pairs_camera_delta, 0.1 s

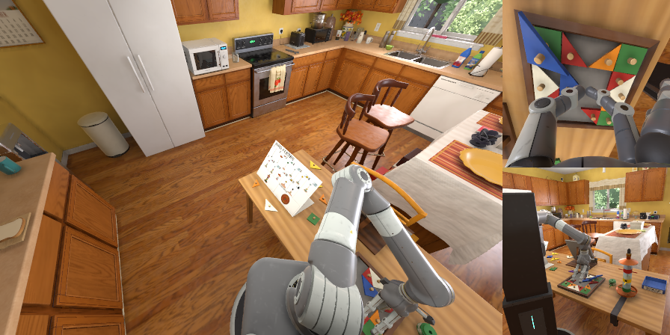R 551 572 723, -4 70 72, -79 42 -46, 0, tips 0 -14 176, 30 124 157, 0 9 178, -30 124 157. Base. Camera 1002, 0 -66 -75

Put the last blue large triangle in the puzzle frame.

position x=+14 y=-5 z=+1 rotation rx=-4.0 ry=+1.1 rz=-1.0 grip=+22 thumb thumb_x=+0 thumb_y=-10 thumb_z=+0 index index_x=+0 index_y=+1 index_z=+0 middle middle_x=+0 middle_y=+12 middle_z=+1 ring ring_x=+0 ring_y=+0 ring_z=+0
